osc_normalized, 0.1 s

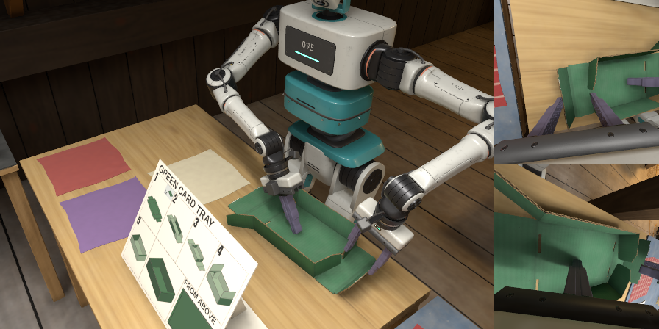R 376 233 16, -1 50 -86, -4 86 50, 0. L 365 452 75, 1 -24 -97, 5 -97 24, 70. Base. Camera 1053 871 920, -50 -64 -59, -79 62 0

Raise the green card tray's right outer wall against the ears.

[0.000, 0.000, 0.000, 0.000, 0.000, 0.000, 1.00, -0.005, 0.043, -0.012, 0.000, 0.000, 0.000, -0.09, 0.000, 0.000, 0.000]
